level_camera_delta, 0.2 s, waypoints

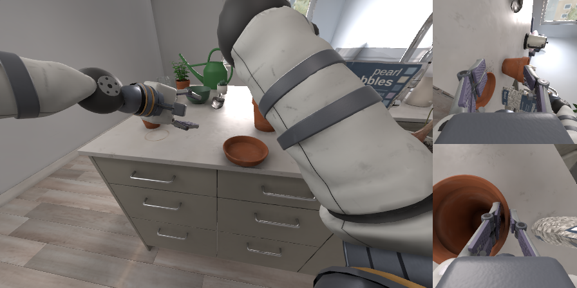R 285 173 556, 31 82 49, 84 2 -55, 16. L -70 157 410, 50 43 75, 23 -90 36, 70. Camera 1213, 0 56 83, 100 0 0

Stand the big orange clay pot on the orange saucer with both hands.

R497500500499498498484 L500500500
